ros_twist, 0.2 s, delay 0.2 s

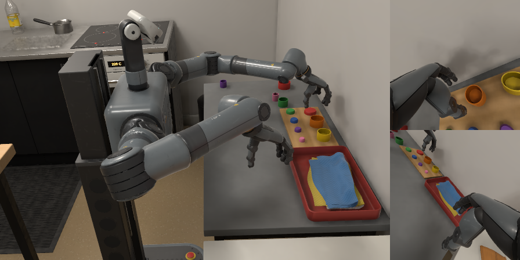R 425 -191 179, -1 0 -100, 95 32 -1, 79, tips 16 -1 124, 28 95 125, 6 95 124, -17 95 121. L 701 288 100, -1 0 -100, -97 -25 1, 65, tips 17 -6 123, 27 -88 125, 6 -87 125, -13 -40 66. Base. Camera 268 -1098 829, -4 86 -51, 100 1 -7

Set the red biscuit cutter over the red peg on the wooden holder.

right_twist: {linear: {x: 0.000, y: 0.000, z: 0.000}, angular: {x: 0.00, y: 0.00, z: 0.00}}
right_gripper: {position: 0.079}
right_thumb: {thumb_x: 0.000, thumb_y: 0.000, thumb_z: 0.000}
right_index: {index_x: 0.000, index_y: 0.000, index_z: 0.000}
right_middle: {middle_x: 0.000, middle_y: 0.000, middle_z: 0.000}
right_ring: {ring_x: 0.000, ring_y: 0.000, ring_z: 0.000}
left_twist: {linear: {x: -0.017, y: 0.140, z: 0.013}, angular: {x: 0.00, y: 0.00, z: 0.11}}
left_gripper: {position: 0.070}
left_thumb: {thumb_x: 0.000, thumb_y: 0.000, thumb_z: 0.000}
left_index: {index_x: 0.000, index_y: 0.000, index_z: 0.000}
left_middle: {middle_x: 0.000, middle_y: 0.000, middle_z: 0.000}
left_ring: {ring_x: 0.000, ring_y: 0.000, ring_z: 0.000}
cmd_vel: {linear: {x: 0.000, y: 0.000}, angular: {z: 0.00}}
